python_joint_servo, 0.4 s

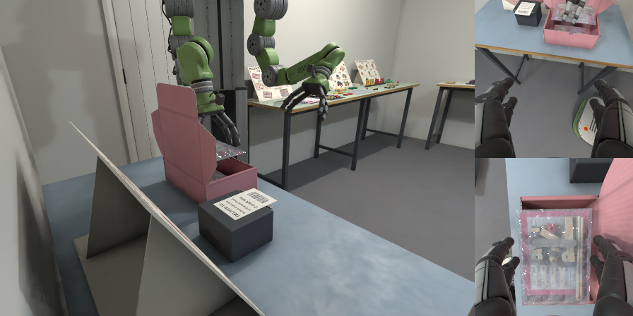R joints 2 6 41 61 44 -115 105, 609 -192 925, 24 9 -97, 37 -93 0, 126, tips 18 -71 147, 18 71 147, -18 70 146, -18 -68 147. L joints 20 -22 46 88 88 -123 66, 485 156 975, 35 -62 -71, -87 -49 0, 126, tips 18 71 147, 18 -71 146, -18 -71 147, -18 71 147. Torso joints 779. Base. Camera 1320 -330 1169, -89 26 -36, 29 96 -2
right.servo_j([0.039, 0.102, 0.718, 1.062, 0.770, -2.009, 1.841])
right.gripper.move(0.126)
right.move_thumb(0.018, -0.071, 0.147)
right.move_index(0.018, 0.071, 0.147)
right.move_middle(-0.018, 0.070, 0.146)
right.move_ring(-0.018, -0.068, 0.147)
left.servo_j([0.343, -0.381, 0.800, 1.544, 1.530, -2.149, 1.144])
left.gripper.move(0.126)
left.move_thumb(0.018, 0.071, 0.147)
left.move_index(0.018, -0.071, 0.146)
left.move_middle(-0.018, -0.071, 0.147)
left.move_ring(-0.018, 0.071, 0.147)
torso.move(0.779)
base.move(0.000, 0.000, 0.000)

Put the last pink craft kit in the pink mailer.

right.servo_j([0.049, 0.115, 0.690, 1.051, 0.752, -1.973, 1.810])
right.move_middle(-0.018, 0.063, 0.149)
right.move_ring(-0.018, -0.060, 0.148)
left.gripper.move(0.120)
left.move_thumb(0.018, 0.065, 0.147)
left.move_index(0.018, -0.065, 0.147)
left.move_middle(-0.018, -0.066, 0.147)
left.move_ring(-0.018, 0.066, 0.147)
